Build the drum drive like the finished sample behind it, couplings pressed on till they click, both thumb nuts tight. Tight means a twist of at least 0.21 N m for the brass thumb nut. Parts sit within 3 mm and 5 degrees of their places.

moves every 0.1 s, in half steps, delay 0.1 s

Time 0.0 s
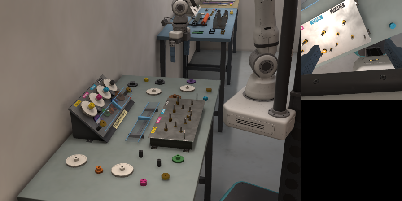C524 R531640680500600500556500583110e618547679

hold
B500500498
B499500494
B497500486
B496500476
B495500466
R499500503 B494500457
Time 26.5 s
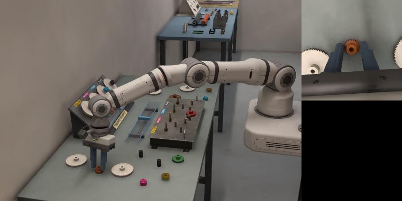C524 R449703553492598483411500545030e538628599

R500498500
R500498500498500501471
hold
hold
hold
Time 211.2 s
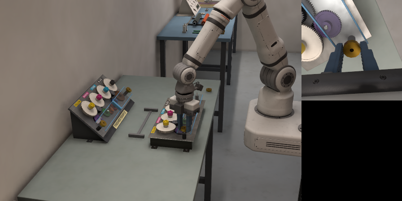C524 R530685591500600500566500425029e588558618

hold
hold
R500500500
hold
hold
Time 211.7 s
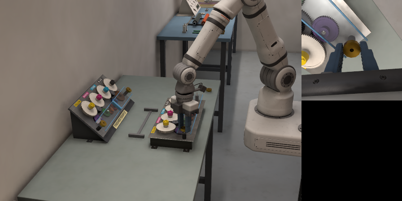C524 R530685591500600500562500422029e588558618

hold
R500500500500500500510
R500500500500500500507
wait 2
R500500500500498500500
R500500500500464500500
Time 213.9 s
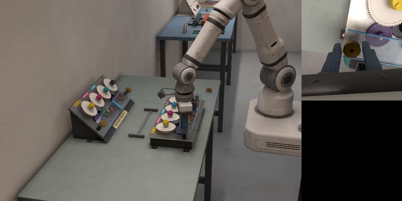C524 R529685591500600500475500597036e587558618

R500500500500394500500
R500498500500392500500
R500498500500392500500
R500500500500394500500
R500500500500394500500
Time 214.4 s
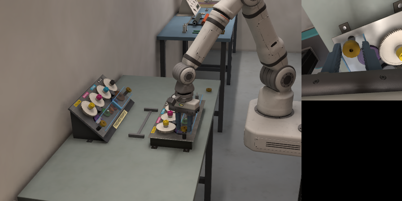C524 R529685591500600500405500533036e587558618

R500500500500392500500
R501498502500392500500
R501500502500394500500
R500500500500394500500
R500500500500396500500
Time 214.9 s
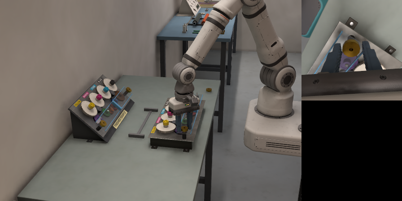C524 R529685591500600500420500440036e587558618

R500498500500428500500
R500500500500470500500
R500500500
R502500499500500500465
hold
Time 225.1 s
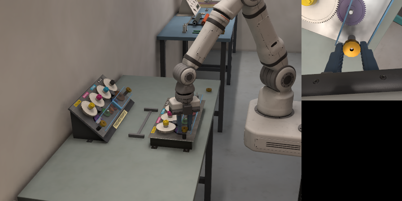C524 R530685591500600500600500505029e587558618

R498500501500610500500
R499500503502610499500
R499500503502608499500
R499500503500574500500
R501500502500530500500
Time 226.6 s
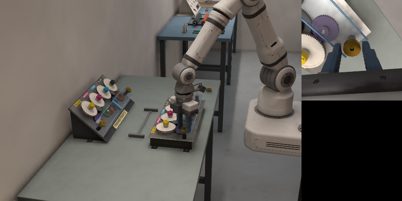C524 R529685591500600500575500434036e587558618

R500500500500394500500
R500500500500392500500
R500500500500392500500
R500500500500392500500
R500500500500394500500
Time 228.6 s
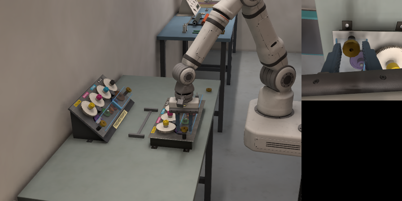C524 R529685591500600500400500494036e587558618

R500498500500392500500
R500500500500392500500
R500500500500396500500
R500500500500430500500
R500500500500470500500
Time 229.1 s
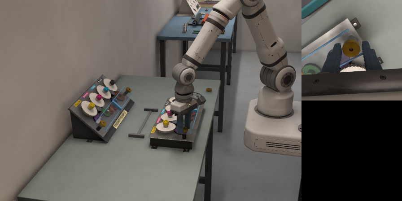C524 R529685591500600501442501419036e587558617

hold
R500500500500500500465
hold
hold
hold
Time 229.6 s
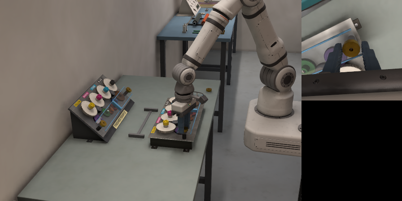C524 R530685591500600501444501417029e587558617

hold
hold
R500498500498504501500
R500498500498536501500
R500498500500576500500
R500498500500600500500
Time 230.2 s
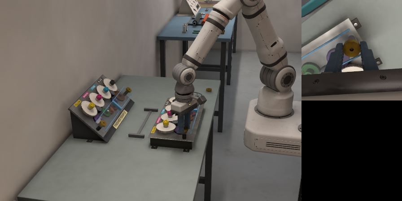C524 R530686592500600500424500435029e587558618

R499498498500606500500
R499498498500606500500
R499498498500606500500
R499498498500606500500
R499498498500606500500
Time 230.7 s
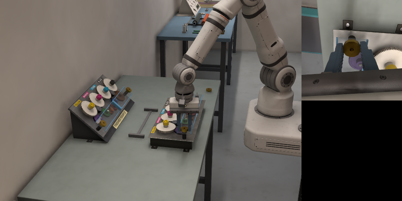C524 R530686592500600500407500536029e587558618

R499498498500606500500
R497498499500606500500
R497498499500606500500
R497500499500606500500
R497498499501606502500
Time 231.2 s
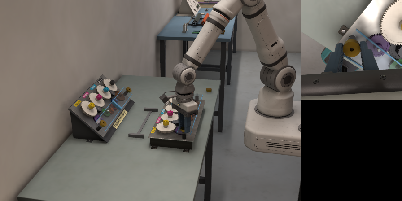C524 R530686591500600500468501595029e587558618

R497498499501606502500
R497498499500606500500
R497498499500606500500
R496498501501606502500
R496500501501606502500
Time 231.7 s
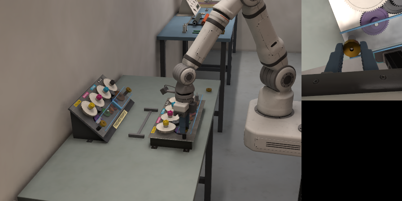C524 R530686591500600500560500580029e587558618

R497498502501606502500
R497498502500606500500
R498498501500606500500
R498498501502606499500
R498498501503606501500
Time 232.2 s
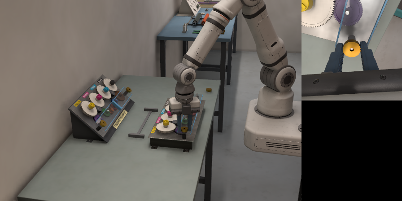C524 R530686591500600500600500495028e587558618

R498498501503606501500
R498498501500606500500
R498498501500604500500
R498498501500572500500
R498498501500530500500
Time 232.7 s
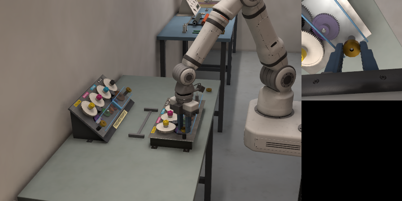C524 R530686591500600500559500419028e587558617

hold
hold
R500498500500500500510
R500498500500500500507
hold
hold
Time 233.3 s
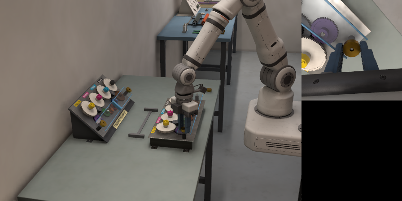C524 R529685591500600500558500418035e587558617

hold
hold
R501500502500482500500
R501500502500442500500
R500500500500410500500
R500500500500396500500
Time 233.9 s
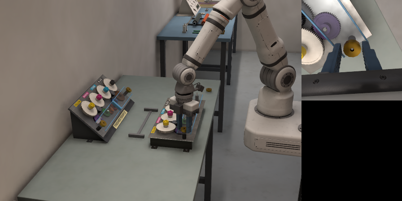C524 R530686591500600500583500445035e587558617

R500500500500394500500
R500500500500392500500
R500500500500392500500
R500500500500394500500
R500500500499394498500
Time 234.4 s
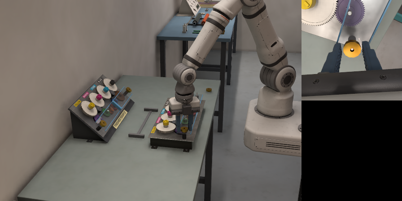C524 R530686591499600500592500538035e587558617

R500498500499392498500
R500500500500392500500
R500500500500394500500
R500500500500394500500
R500500500500394500500
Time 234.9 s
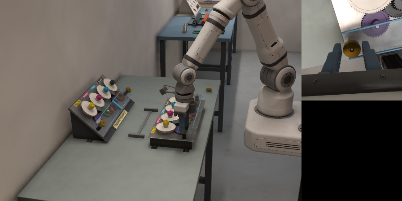C524 R529686591500600500519500598035e587558618

R500500500500392500500
R500498500500392500500
R500498500500394500500
R500500500500394500500
R500500500500394500500
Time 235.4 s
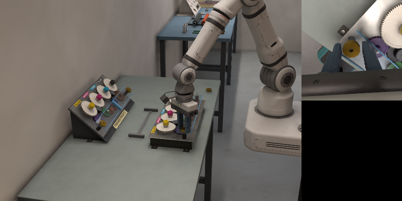C524 R530686591500600500429500571035e587558618

R500500500500392500500
R500500500500392500500
R500500500500394500500
R500500500500394500500
R500498500500392500500
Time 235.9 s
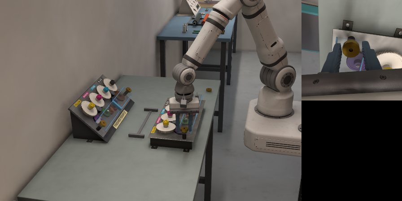C524 R529686591500600500402500480035e587558618

R500498500500392500500
R500500500500394500500
R501500502500410500500
R501500502500450500500
R502500499500484500500
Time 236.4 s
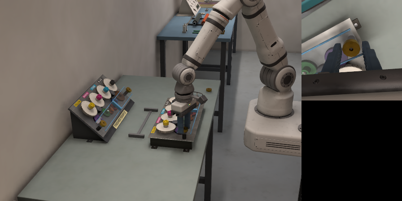C524 R529686591500600500446500416035e587558618

hold
R500500500500500500465
hold
hold
hold
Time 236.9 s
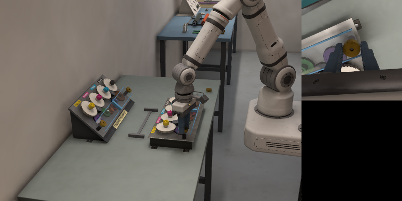C524 R530686591500600500447500415029e587558618

hold
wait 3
R500500500500544500500
R500500500500588500500
R500500500500604500500
R499500498500606500500
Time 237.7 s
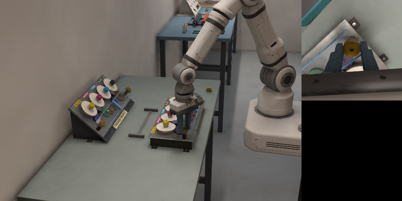C524 R530686592500600500409500459029e587558618

R499500498500606500500
R499500498500606500500
R499500498500606500500
R499500498500606500500
R499500498500606500500
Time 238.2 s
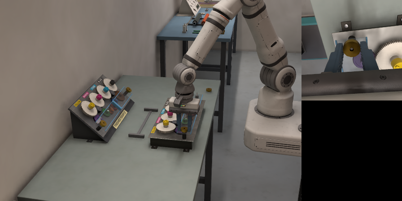C524 R530686592500600500410500544029e587558618

R497500499500606500500
R497500499500606500500
R497500499500606500500
R497500499500606500500
R497500499500606500500
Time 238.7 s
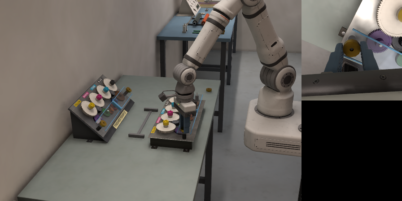C524 R530686591500600500486500599029e587558618

R497500499500606500500
R497500499500606500500
R497500499500606500500
R497500499500606500500
R498500501500606500500
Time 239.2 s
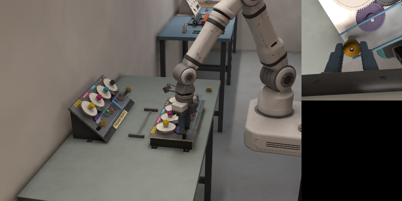C524 R530686591500600500574501567029e587558618

R498500501500606500500
R498500501500606500500
R498500501500606500500
R498500501500606500500
R498500501500608500500
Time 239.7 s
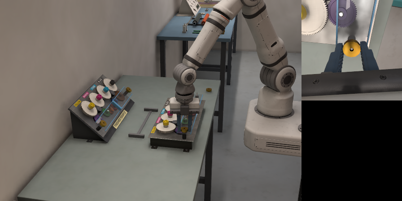C524 R530686591499600500597501477029e587558617

R498500501500608500500
R498500501500598500500
R498500501500562500500
R498500501500524500500
hold
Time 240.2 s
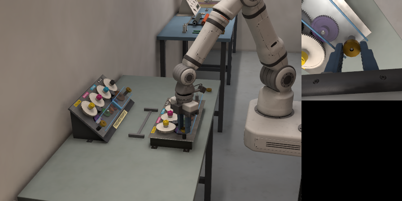C524 R530686591500600500561500421029e587558617

hold
R500500500500500500510
R500500500500500500507
hold
hold
R501498502500492500500
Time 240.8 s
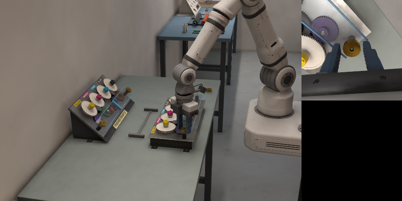C524 R530686591500600500561500421036e587558617

R501498502500456500500
R500500500500416500500
R499500498500396500500
R500500500500394500500
R500500500500394500500
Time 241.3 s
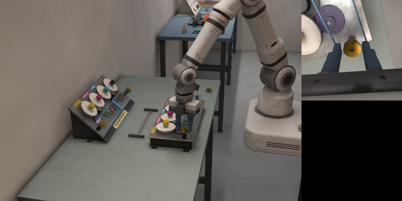C524 R529686591499600500595501470036e587558617

R500500500500394500500
R500500500500392500500
R500500500500392500500
R500498500500394500500
R500498500500400500500
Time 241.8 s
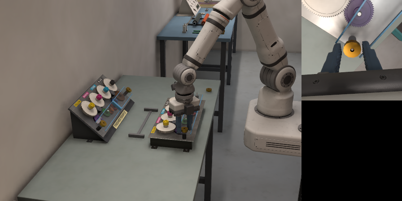C524 R529686591499600500578501562036e587558618

R500500500500436500500
hold
hold
R500500500502500499465
hold
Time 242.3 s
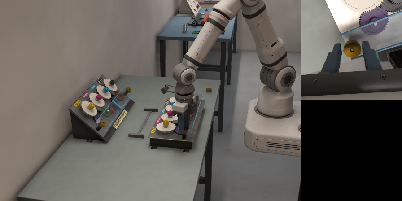C524 R529686591499600500550501587036e587558617

R500500500500500500500
hold
hold
hold
R500500500498526501500
R500500500498552501500
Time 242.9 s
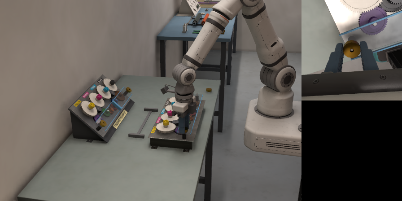C524 R530686591500600500551500586029e587558617

R500500500500564500500
R499500498500566500500
R499500498500572500500
R499500498500578500500
R499500498500570500500
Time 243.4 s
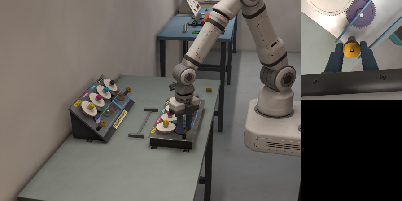C524 R530686592500600500591500541028e587558617

R499500498498554501500
R499500498498532501500
hold
hold
R499500498500502500510
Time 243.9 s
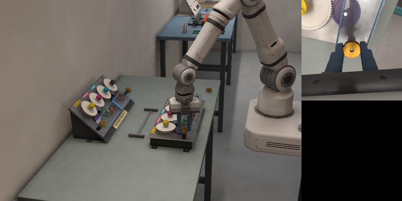C524 R530686591500600500600500509027e587558618

hold
hold
hold
R500496500
R501484502
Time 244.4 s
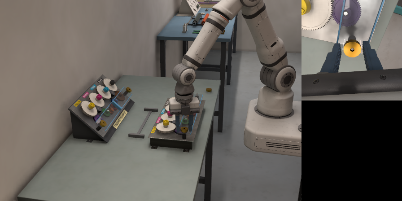C524 R529686591500600500600500508037e587558617

R503470508500498500505
R513464540500492500500
R522466575500486500500
R530474596500484500500
R534484606500482500500
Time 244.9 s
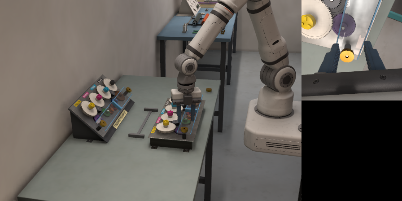C524 R533678605500600500599500517042e596553626

R534492610500480500500
R532494611502478499500
R532496611503478501500
R534498610503476501500
R534500610500476500500
